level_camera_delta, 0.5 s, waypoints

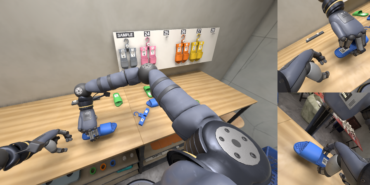R -225 467 238, -9 99 -3, 36 0 -93, 46, tips 15 16 124, 24 78 126, 6 77 125, -10 42 56, -22 42 51. L -340 467 178, 27 96 6, 21 0 -98, 30, tips 15 -24 124, 24 -69 125, 6 -70 126, -10 -40 66, -21 -39 59. Base. Head -38 40. Camera 542, 0 64 77, 100 0 0

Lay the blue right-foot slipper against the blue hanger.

R500500500500500500485t501511499i500495499m500495499r500500500l500500500 L500500500t500500500i500500500m501500499r500500500l500500500 B500500320
